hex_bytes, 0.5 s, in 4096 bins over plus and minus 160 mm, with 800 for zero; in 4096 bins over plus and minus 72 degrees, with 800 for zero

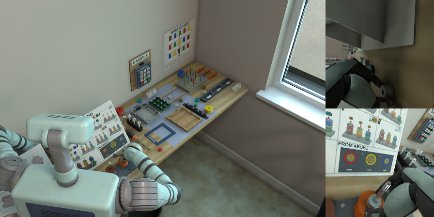R -206 1375 1132, -31 95 -1, -2 0 100, 16, tips 13 19 104, 13 59 105, 6 37 58. L -602 1428 1231, -19 85 49, -93 0 -36, 9, tips 13 -24 104, 13 -54 106, 5 -37 56. Base. Camera 1441, 0 67 74, 100 0 0

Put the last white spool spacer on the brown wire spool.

71E71A5368047FC7F379F7FF74E8007FF8BB80180080081C6DB7A665D8267E2807FFF800800800800800800800800800800800800
